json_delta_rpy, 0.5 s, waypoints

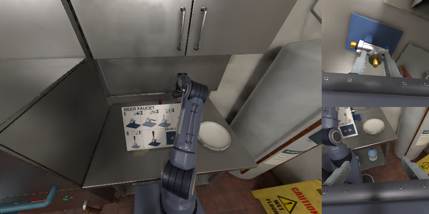R 280 -170 424, 17 81 -56, 98 -20 0, 110. L 195 752 135, 0 0 -100, -97 -24 0, 36. Base. Head 84 42. Camera -20 85 706, 8 74 -67, 99 -10 0

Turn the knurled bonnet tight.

{"right": {"rotation": {"roll": 0.1, "pitch": 0.0, "yaw": 0.0}}, "left": {"position": {"x": -0.1, "y": 0.3, "z": -0.4}, "rotation": {"roll": -0.1, "pitch": 0.2, "yaw": 67.2}}}
